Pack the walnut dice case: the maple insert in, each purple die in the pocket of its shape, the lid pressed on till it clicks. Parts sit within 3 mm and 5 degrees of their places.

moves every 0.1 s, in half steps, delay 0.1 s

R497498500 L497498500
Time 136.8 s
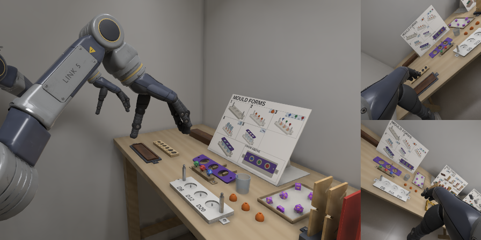C515 R485544391500600500593500538096t515488623i521606624m504606625r487607622l472604602e433541326 L430556499500600500407500463096t515512623i521394624m504394625r487393622l472396602e350549524

B502500501
B508498505
B516497510
B524495514
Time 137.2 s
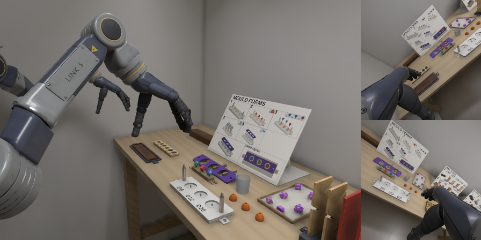C515 R488544394500600500592500539096t515488623i521606624m504606625r487607622l472604602e437541328 L431556501500600500408500461096t515512623i521394624m504394625r487393622l472396602e352549525

B531494518
R503502500 L503502500 B537493523
B543493526
B548492529
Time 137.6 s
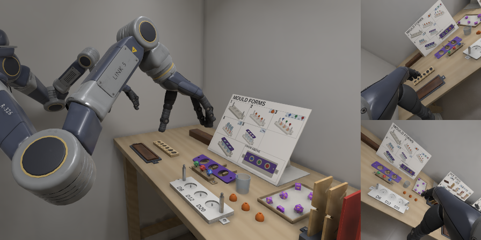C515 R505544407500600500589500545096t515488623i521606624m504606625r487607622l472604602e458541338 L441556511500600500411500455096t515512623i521394624m504394625r487393622l472396602e360549529

B552491531
B555490533
B556490534
B557490535
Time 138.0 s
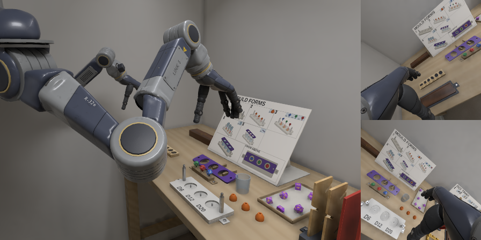C515 R530545432500600500584500555096t515488623i521606624m504606625r487607622l472604602e487541356 L455556528500600500416500446096t515512623i521394624m504394625r487393622l472396602e371549536

B556491534
B554491533
B552491531
B548491529
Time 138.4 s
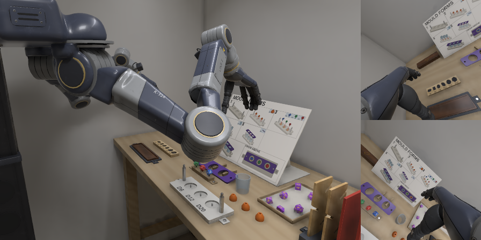C515 R547545454500600500579500562096t515488623i521606624m504606625r487607622l472604602e515541377 L464556543500600500421500438096t515512623i521394624m504394625r487393622l472396602e381549544

B543492526
B537493523
B531495518
B523496514
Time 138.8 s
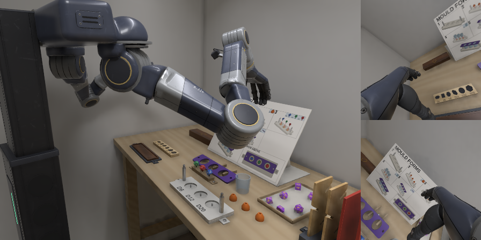C515 R560545472499600500574500567096t515488623i521606624m504606625r487607622l472604602e533541393 L471556555500600500426500433096t515512623i521394624m504394625r487393622l472396602e388549551

B516497510
B508498505
hold
hold
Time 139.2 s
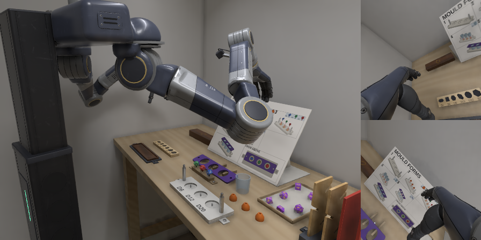C515 R563545477500600500573500569096t515488623i521606624m504606625r487607622l472604602e538541397 L473556558500600500427500432096t515512623i521394624m504394625r487393622l472396602e389549552

hold
hold
hold
hold
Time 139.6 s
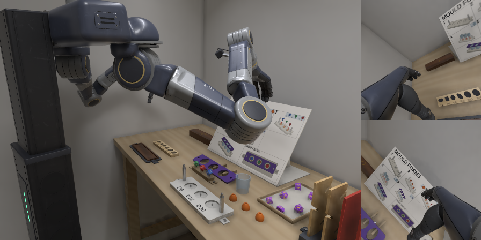C515 R563544477500600500573500569096t515488623i521606624m504606625r487607622l472604602e538541397 L473556558500600500427500432096t515512623i521394624m504394625r487393622l472396602e390549552

hold
hold
L504536483499508498500t500495501i500504501m500505500r500505500l500503502
L512578471495518497500t500489501i500512501m500512500r500512500l500509505
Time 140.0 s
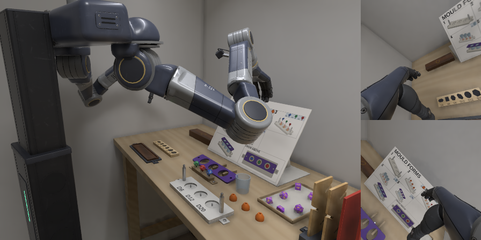C515 R563544477500600500573500569096t515488623i521606624m504606625r487607622l472604602e538541397 L473559557500600500425500433096t515511623i521396625m504395625r488395622l472396603e389552551

L517602462493524495500t500488501i500514501m500512500r500512500e469564445
L519612458493526495500t500487500i500511500m500512500r500512500l501509504e468562438
L518616456493528495500t500488500i500511500m500512500r500512500l501510503e469558432
L515612459495526494500t500496500i500502500m500502500r500507500l500507502e473548434
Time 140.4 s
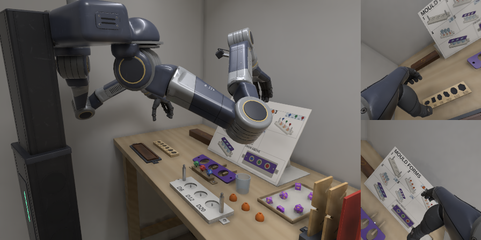C515 R563544477500600500573500569096t515488623i521606624m504606625r487607622l472604602e538541397 L478583549502600494414499449067t515494624i521412626m504412625r488411622l473409609e382565537

L510592471496516495500t500485500i500508500m500504500r500505500l500506501
L506568485499508498500t500498500i500501500m500501500
L500536494t501487499i500507500m500506500
L499510498t500504500i500500499m500503500
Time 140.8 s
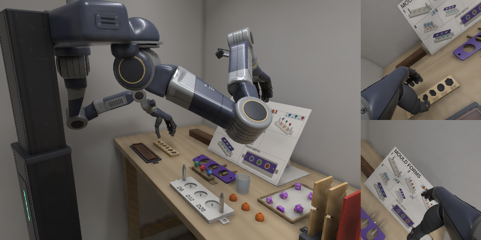C515 R563544477500600500573500569096t515488623i521606624m504606625r487607622l472604602e538541397 L480599544503600492410500457054t515485624i521418626m504415625r488416622l473415610e380571529

hold
Li500498500
hold
hold
hold
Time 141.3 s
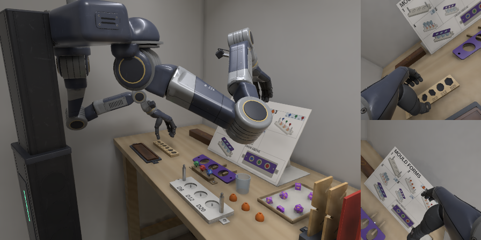C515 R563544477500600500573500569096t515488623i521606624m504606625r487607622l472604602e538541397 L480599544503600492410500457057t515489625i521417625m504417625r488416622l473415610e380571529

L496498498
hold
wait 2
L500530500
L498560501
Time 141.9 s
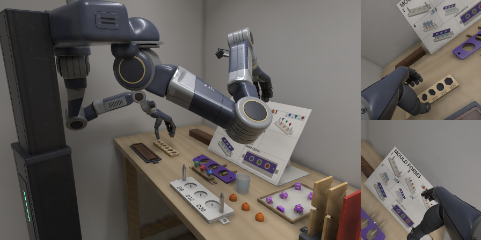C515 R563544477500600500573500569096t515488623i521606624m504606625r487607622l472604602e538541397 L479599544504600493410500457057t515489625i521417625m504417625r488416622l473415610e379572527

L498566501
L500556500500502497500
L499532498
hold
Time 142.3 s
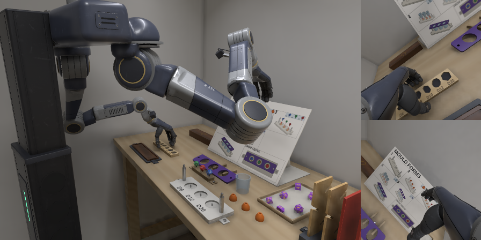C515 R563544477500600500573500569096t515488623i521606624m504606625r487607622l472604602e538541397 L480613545504600492410500457057t515489625i521417625m504417625r488416622l473415610e378574522

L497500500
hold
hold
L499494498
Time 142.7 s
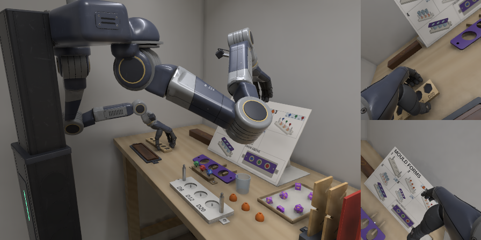C515 R563544477500600500573500569096t515488623i521606624m504606625r487607622l472604602e538541397 L480613545504600492410501457057t515490625i521417625m504417625r488416622l473415610e378574522

L497470500e503490519
L494446505
L481440524500496500500
L467450541500494500500
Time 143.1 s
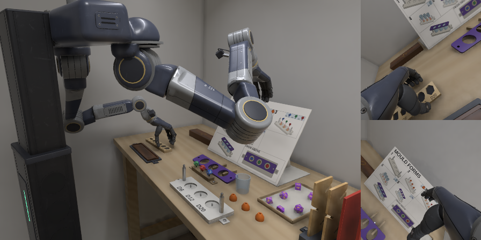C515 R563544477500600500573500569096t515488623i521606624m504606625r487607622l472604602e538541397 L479605546504600492410501457057t515490625i521417625m504417625r488416622l473415610e377572526

L464466544500494500500
L470482536500496500500
L483492520
hold
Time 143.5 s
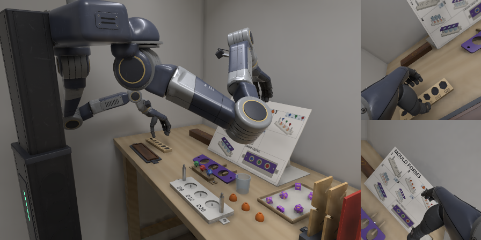C515 R563544477500600500573500569096t515488623i521606624m504606625r487607622l472604602e538541397 L472599554505600493411501454057t515490625i521417625m504417625r488416622l473415610e373569527

hold
hold
hold
L491530508500496500500
L486558517e492510478
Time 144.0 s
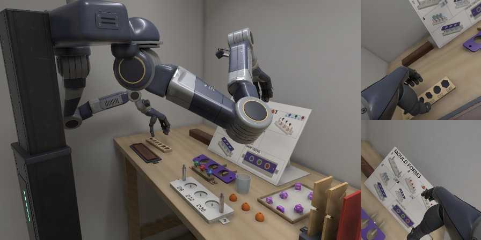C515 R563544477500600500573500569096t515488623i521606624m504606625r487607622l472604602e538541397 L471602555504600492412500453057t515490625i521417625m504417625r488416622l473415610e373570526

L489564515500496500500e492510478
L494554508
L494532502
L497510500
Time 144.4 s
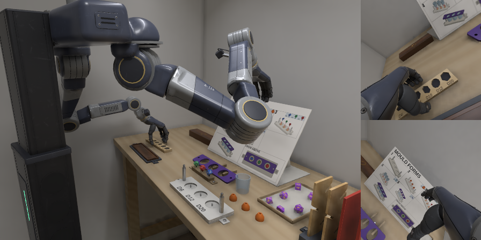C515 R563544477500600500573500569096t515488623i521606624m504606625r487607622l472604602e538541397 L470613558504600492413500451057t515490625i521417625m504417625r488416622l473415610e372572522

hold
hold
Lt500496500i500504500m500504500r500504500l500503500
Lt500495500i500505500m500505500r500505500l500504500
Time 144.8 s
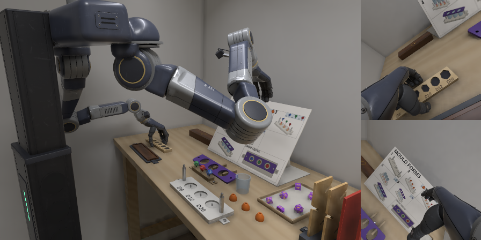C515 R563544477500600500573500569096t515488623i521606624m504606625r487607622l472604602e538541397 L470613558504600492413500451056t515489625i521418625m504418625r488417622l473416610e372572522

Li500505500m500505500r500505500
Lt500496500i500505500m500505500r500505500l500503500
Lt500496500i500505500m500505500r500505500l500503500
Lt500496500i500505500m500505500r500505500l500503500
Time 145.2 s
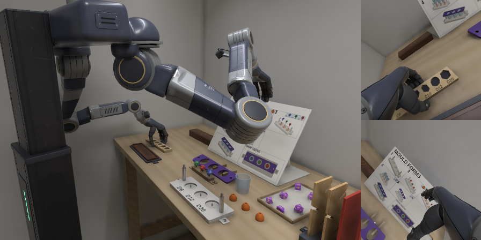C515 R563544477500600500573500569096t515488623i521606624m504606625r487607622l472604602e538541397 L470613558504600492413500451043t515484625i521425625m504425625r488424622l473421610e372572522

Lt500499500i500505500m500505500r500505500l500503500
Lt500501500i500501500m500502500r500505500l500503500
Lt501487498i500506499m500502499r500505500l500508500
Lt502472493i500512497m500505498
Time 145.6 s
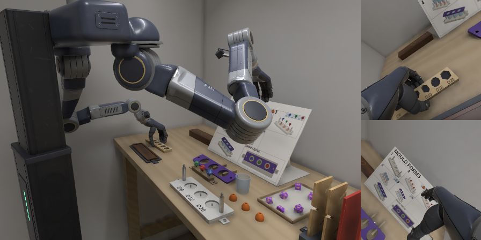C515 R563544477500600500573500569096t515488623i521606624m504606625r487607622l472604602e538541397 L470613558504600492413500451040t515483625i521427626m504428625r488429622l472428610e372572522

L499494498t503463488i499517495m500508497r500505499
L499464498t502466489r500506498
L502428496t502466489i500520495m500511497l500502500
L520408483i500521495
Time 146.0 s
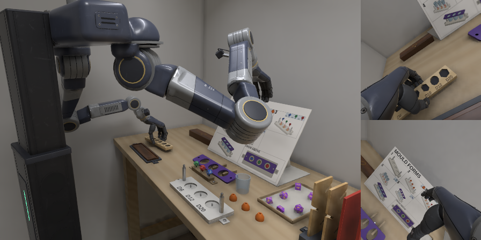C515 R563544477500600500573500569096t515488623i521606624m504606625r487607622l472604602e538541397 L470605557504600492413500451038t517480624i520427625m504428625r487430622l472431610e372571524

L537410469t500467489e536478556
L545444441t500466489m501510497e542490538
L538480415e539510506
L499496399500502500500e508524469
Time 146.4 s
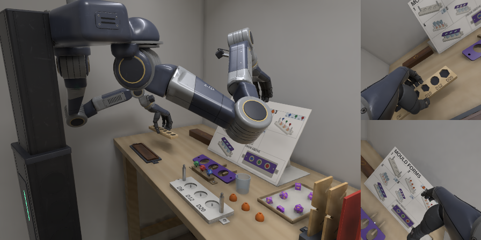C515 R563545477500600500573500569096t515488623i521606624m504606625r487607622l472604602e538541397 L479593546504600492413500451038t517480624i520427626m504428625r487430622l472432610e380569531

L454498405e466522445
L419498435500504500500e427504444
L403502469500508500500e399476457
L410526505500508500500e388444485
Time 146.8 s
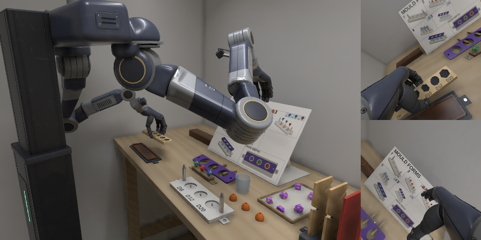C515 R563544477500600500573500569096t515488623i521606624m504606625r487607622l472604602e538541397 L465593531504600493411501454038t517480624i520427626m504428625r487430622l472432610e366570520

L430552528498508501500e398418516
L457562526t499466489r501505499e435430526
L482554510e473460520
L494532500e493486511
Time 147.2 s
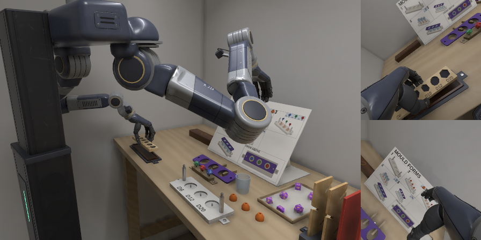C515 R563544477500600500573500569096t515488623i521606624m504606625r487607622l472604602e538541398 L455606535503600492410500457038t516481624i520427626m504428625r487429622l472432610e351557523

hold
hold
hold
L497502500498502507500
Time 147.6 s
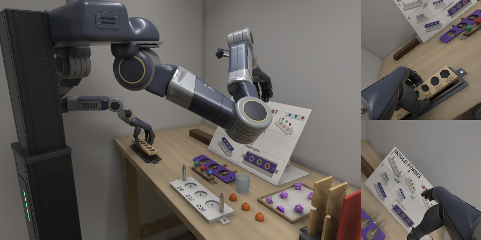C515 R563544477500600500573500569096t515488623i521606624m504606625r487607622l472604602e538541397 L455606535504600492410500457038t516481624i520427626m504428625r488429622l472432610e351556523

L496508501496506514500
L498512501496504514500
L500512500496502511500
L500510497
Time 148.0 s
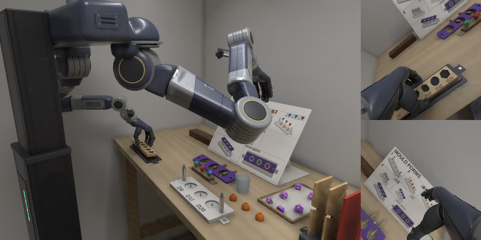C515 R563544477500600500573500569096t515488623i521606624m504606625r487607622l472604602e538541398 L454609535494599489409490460038t516481624i520427626m504428625r488429622l472432610e355556528

L499506498
L502502499
L503500497
L506500498
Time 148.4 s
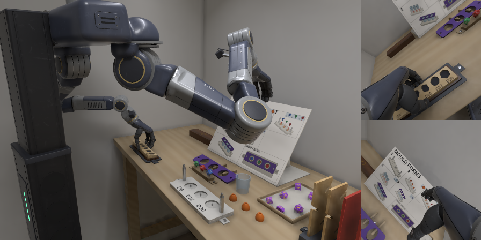C515 R563544477500600500573500569096t515488623i521606624m504606625r487607622l472604602e538541397 L455610535493599489409489460038t516481624i520427626m504428625r488429622l472432610e356557529

L507500499
L503500497502500496500
L499502498504500489500t499466489
L497504497502500487500e480492486
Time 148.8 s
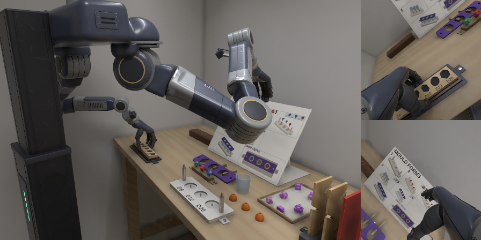C515 R563544477500600500573500569096t515488623i521606624m504606625r487607622l472604602e538541398 L456610535497599490409493460038t515481624i520428625m504429625r488430622l472432610e355557527

L496504498504500489500e481486496
L496504498502500490500e483482501
R500500500 L494502500
L494502500499500498500e494488505
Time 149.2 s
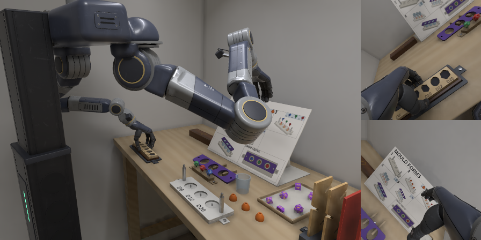C515 R563544477500600500573500569096t515488623i521606624m504606625r487607622l472604602e538541398 L456610535503600492409500459038t515481624i520428626m504429625r488430622l472432610e351554526

L497502500499500498500e498494507
Le501498504
hold
L499500498500500500500
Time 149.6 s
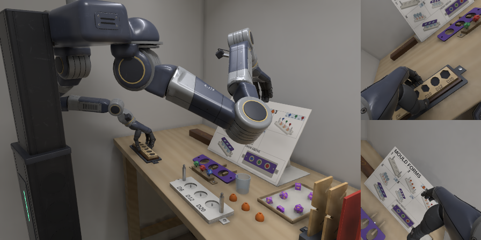C515 R563544477500600500573500569096t515488623i521606624m504606625r487607622l472604602e538541398 L455610535504600492409501459038t515481624i520428625m504429625r488430622l472432610e351553527

hold
hold
hold
L499498498
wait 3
Lt499467490i500518495m500508498
L499500498t499484497i500509498m500504499r500503499
Lt500501500i499500500m501500500r500499500
Lt500501500i500498500m500498500r500498500l500498500
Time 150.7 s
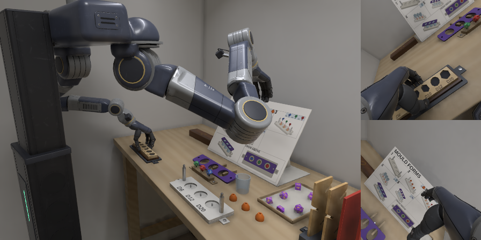C515 R563544477500600500573500569096t515488623i521606624m504606625r487607622l472604602e538541398 L455610535504600492409501459040t515483625i520427626m504428625r487429622l472432610e351553527

Lt500502500i500497500m500497500r500497500l500496500
Lt500502500i500496500m500496500r500496500l500495500
Lt500507499i500492500m500490500r500491500l500487500
Lt500505500i500494500m500489500r500492500l501490500
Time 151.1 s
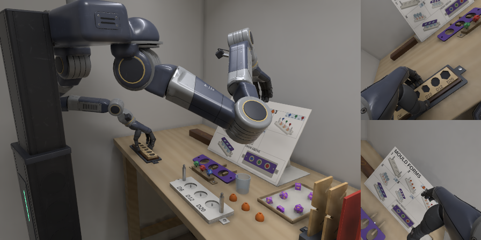C515 R563544477500600500573500569096t515488623i521606624m504606625r487607622l472604602e538541398 L455610535504600492409501459046t515485625i520423626m504425625r487425622l472427610e351553527

Lt500502500i501497500m500495500l500492499
hold
Lm500502500
L497484500t500499500l500499500
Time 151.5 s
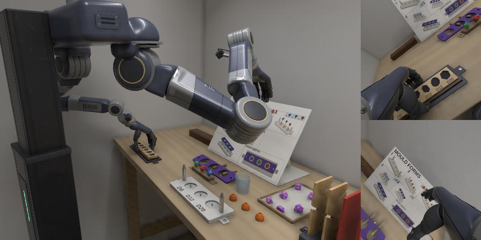C515 R563544477500600500573500569096t515488623i521606624m504606625r487607622l472604602e538541398 L455610535504600492409500459055t515489624i521419626m504418625r487419622l472417609e351553527

L497460500
L499448498
L499452498
L499468498
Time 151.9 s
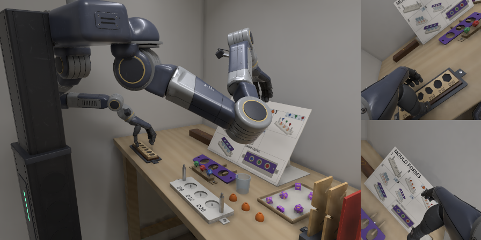C515 R563544477500600500573500569096t515488623i521606624m504606625r487607622l472604602e538541398 L455602535504600492409501459054t515488624i521419626m504418625r487418622l472416609e350550529

hold
hold
hold
hold
hold
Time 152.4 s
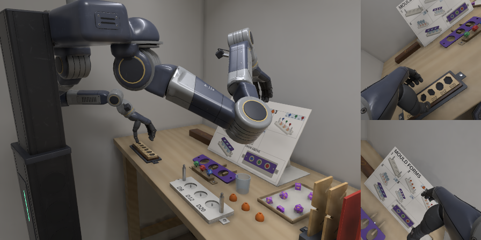C515 R563544477500600500573500569096t515488623i521606624m504606625r487607622l472604602e538541398 L455600535504600492409500459054t515488624i521419626m504418625r487418622l472416609e350550530

Ri499500500m500491500r500498500 L499498498
Ri497500500m500470494r500475500l501490505
Ri495500500m501448474r501445484l504460505
Ri495500500m502451454r502442458l507438483
Rm502472458r502464448l506450456
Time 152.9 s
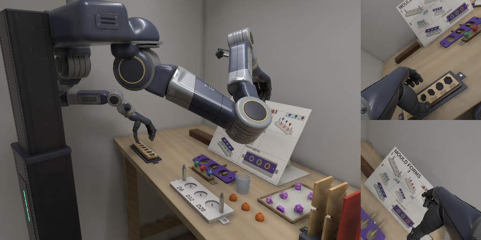C515 R563545477500600500573500569075t515488623i516605624m505552598r488551603l476560605e538541398 L455600535504600492409500459054t515488624i521419626m504418625r487418622l472416609e350550530

Rr501489467l503478457
Rr501499489l500499478
Rr501500498l500500494
Rr500500498l501500498
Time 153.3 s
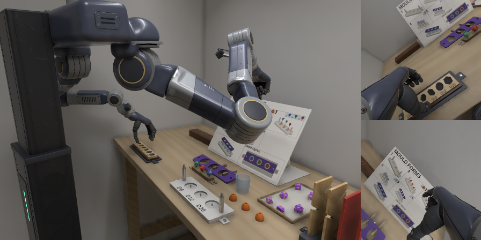C515 R563544477500600500573500569072t515488623i515605624m506544575r490540569l479538563e538541398 L455600535504600492409500459054t515488624i521419626m504418625r487418622l472416609e350550530

Rt500502500i500496501r500500496l500500496
R504516481500508500500t500510502i500484502l500501497 L494476508500498500500
R515540456500518500500t500513501i500483501 L487442524501494502500
R523560434500528500500t500514500i500487500 L475424548501490502500
R528570421500534500500t500511500i500489500 L466422568501484502500
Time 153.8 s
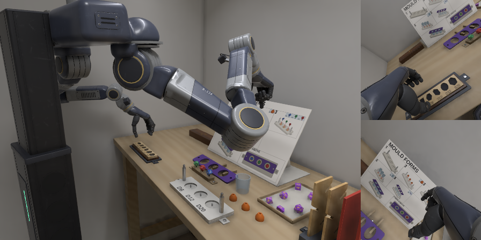C515 R566552469500600500581500559049t515501624i515588625m506544575r490540566l479539560e533548392 L452589540504600492410500455054t515488624i521419626m504418625r487418622l472416609e348544532

R527576417500536500500t500512500i500487500e440554451 L459422582503482503500
R528578419499536498500t500514500i500488500 L457422586503480503500
R528576419499536498500t500512500i500488500 L457424586503480503500
R530576417500536500500t500510500i500489500 L457424586503480503500
